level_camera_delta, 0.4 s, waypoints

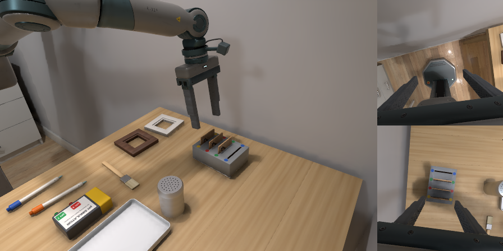R 35 375 634, 13 98 -12, -68 0 -74, 83. L -545 116 1113, 0 100 0, 72 0 -70, 128. Camera 507, -2 53 85, 100 5 0

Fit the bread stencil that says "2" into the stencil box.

R500478500500500500500 L500500500500500500500
